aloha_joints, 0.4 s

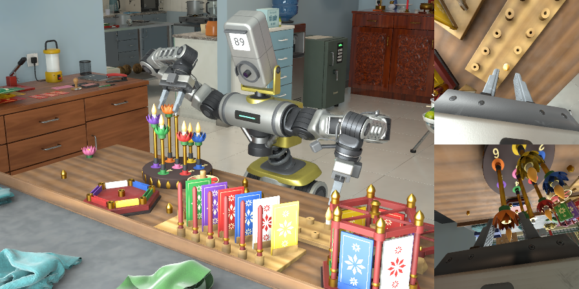R joints 147 54 -97 129 -73 82 64, 354 -150 230, 59 14 -80, -23 97 0, 50. L joints 131 77 -118 66 -75 101 -72, 406 551 100, 10 -18 -98, -88 -47 0, 32. Torso joints 224. Base. Camera 1665 1308 680, -70 -66 -29, -68 73 -1
[2.291, 1.340, -2.058, 1.149, -1.314, 1.771, -1.255, 0.29, 2.558, 0.942, -1.699, 2.252, -1.273, 1.434, 1.109, 0.46, 0.224, 0.000, 0.000, 0.000]

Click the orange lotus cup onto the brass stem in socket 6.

[2.258, 1.348, -2.061, 1.174, -1.308, 1.732, -1.243, 0.29, 2.533, 0.941, -1.721, 2.264, -1.276, 1.423, 1.112, 0.37, 0.222, 0.000, 0.000, 0.000]
